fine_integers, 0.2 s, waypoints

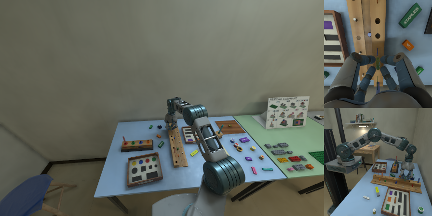R 684 28 841, 0 0 -100, 71 71 0, 26, tips 0 -22 157, 22 0 157, 0 23 158, -22 0 158. Base. Camera 26 156 1570, 79 -6 -61, -8 -100 0
68420,2777,84074,-12020,-28997,-40,2578,0,-2227,15707,2205,0,15711,0,2251,15756,-2239,0,15763,0,0,0

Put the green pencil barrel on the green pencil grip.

68388,2758,84084,-12030,-29005,-53,2427,0,-2024,15709,2008,0,15709,0,1996,15756,-1994,0,15762,-1,0,-1
